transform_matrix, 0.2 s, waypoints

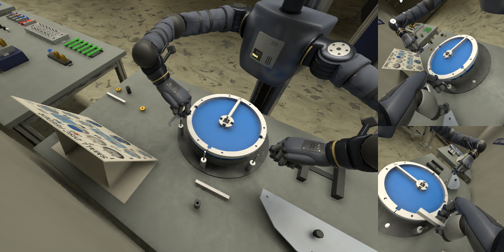R 577 5 178, 0 0 -100, -35 94 0, 7, tips 15 35 124, 23 56 125, 6 56 125, -10 42 56, -22 42 51. L 440 350 173, 0 0 -100, -26 97 0, 32, tips 15 -23 124, 24 -70 125, 6 -70 125, -10 -40 66, -22 -40 59. Base. Camera 812 346 641, -38 -47 -80, -79 61 1
right matrix: -0.938 -0.346 -0.001 0.577 -0.346 0.938 -0.004 0.005 0.003 -0.003 -1.000 0.178; gripper: 0.007; thumb: 0.015 0.035 0.124; index: 0.023 0.056 0.125; middle: 0.006 0.056 0.125; ring: -0.010 0.042 0.056; little: -0.022 0.042 0.051
left matrix: -0.966 -0.257 -0.002 0.440 -0.257 0.966 -0.002 0.350 0.002 -0.002 -1.000 0.173; gripper: 0.032; thumb: 0.015 -0.023 0.124; index: 0.024 -0.070 0.125; middle: 0.006 -0.070 0.125; ring: -0.010 -0.040 0.066; little: -0.022 -0.040 0.059
base: 0.000 0.000 0.000

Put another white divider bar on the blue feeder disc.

right matrix: -0.938 -0.346 -0.003 0.550 -0.346 0.938 -0.001 0.049 0.004 0.000 -1.000 0.182; gripper: 0.000; thumb: 0.017 0.054 0.116; index: 0.021 0.046 0.121; middle: 0.005 0.046 0.120; ring: -0.010 0.042 0.057
left matrix: -0.966 -0.257 -0.002 0.441 -0.257 0.966 -0.002 0.350 0.002 -0.001 -1.000 0.173; thumb: 0.015 -0.024 0.124; index: 0.024 -0.069 0.125; middle: 0.006 -0.070 0.124
